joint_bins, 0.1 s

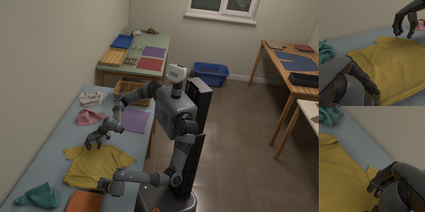R joints 44 39 -58 114 22 -97 85, 559 -77 887, -1 -1 -100, 96 -29 -1, 36, tips 17 20 124, 26 73 125, 6 73 124, -15 74 121. L joints 19 24 7 97 70 -98 -13, 537 223 871, -35 -40 -85, -75 66 -1, 0, tips 16 -39 124, 24 -50 125, 6 -51 126, -13 -48 120. Torso joints 623. Base. Camera 752 1167 2098, -37 -73 -57, -91 40 9

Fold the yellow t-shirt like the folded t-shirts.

129 127 128 127 128 128 128 96 128 128 128 128 128 128 128 128 128 128 128 128 129 127 125 128 127 128 129 0 128 128 128 128 128 128 128 128 128 128 128 128 128 132 128 132
